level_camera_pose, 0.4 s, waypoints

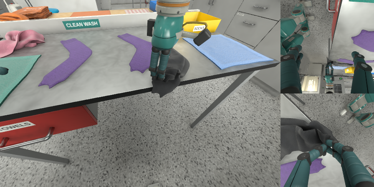R 60 191 241, 1 100 0, -46 0 -89, 0, tips 0 -9 146, 12 3 148, -12 4 147. L -297 131 107, 56 81 15, -26 0 97, 126, tips 0 75 145, 12 -74 147, -12 -74 147. Base. Head -15 50. Camera 1033, 0 77 64, 100 0 0
R515548310501600500454500411000t500500500i500500500m500500500 L426533277556581515474500597126t500500500i500500500m500500500 B500500500 E500500

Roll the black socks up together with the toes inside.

R514549309501600500454500411000t500514493i500488494m500490496
